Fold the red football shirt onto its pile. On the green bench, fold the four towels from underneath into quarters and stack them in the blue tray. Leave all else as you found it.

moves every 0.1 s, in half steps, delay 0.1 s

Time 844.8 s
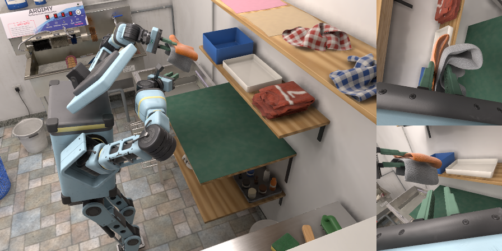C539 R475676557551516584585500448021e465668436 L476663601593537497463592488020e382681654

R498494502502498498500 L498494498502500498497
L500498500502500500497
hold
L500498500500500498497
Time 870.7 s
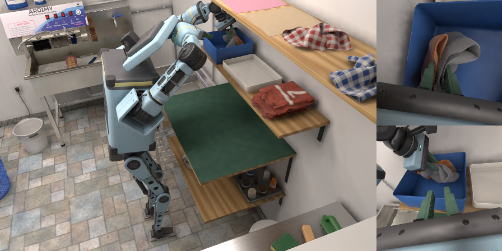C539 R521678659574546549556500417021e496655557 L558696688549585483414544474020e462682705

L498502500498500502497
L500500500498500502497
L500500500500500500497
L500500498500500500497
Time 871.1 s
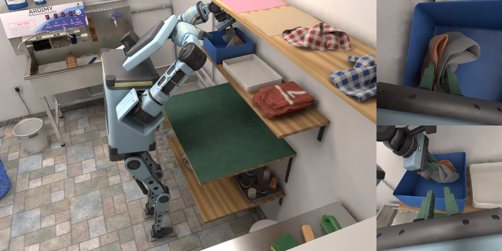C539 R521678659574546549556500417021e496655557 L558696688549585483414544473020e462682705

L498500500500500502497
L500500500500500502497
hold
hold
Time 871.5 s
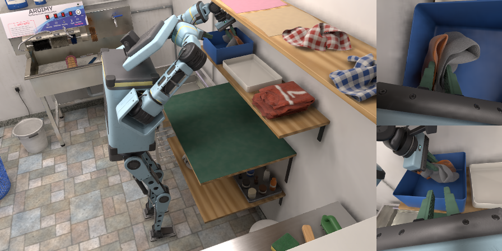C539 R521678659574546549556500417021e496655557 L558696688549585483414544474020e462682705

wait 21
L494502499498500502500
L489504498497500507500
L483504496496500509497
L478504493496500511497
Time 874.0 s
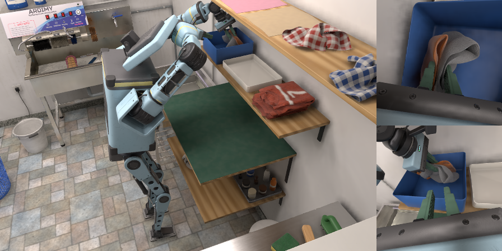C539 R521678659574546549556500417021e496655557 L557696688548586483414543473020e461682705

L474506496497500513497
L474506496497500513497
L476506495497500513497
L476506495495500513497
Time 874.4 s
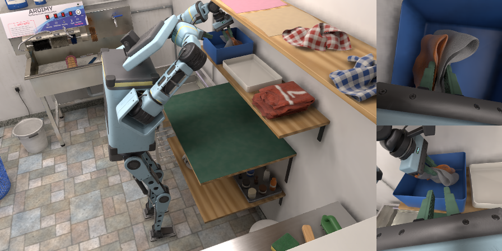C539 R521678659574546549556500417021e496655557 L552697686541589480410535472020e461682706

L476508495495500513497
L476510495497500513497
L476508495497500513497
L478508495495500513497
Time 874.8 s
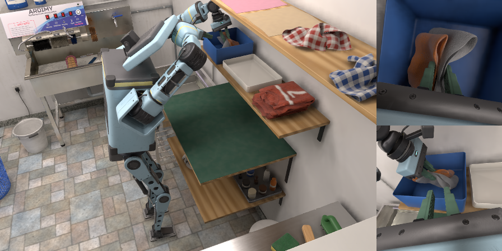C539 R521678659574546549556500417021e496655557 L547699685533592478408526471020e460682707

L481506496496500511497
L487506497498500509497
L493502497499500504497
L498500498498500502497
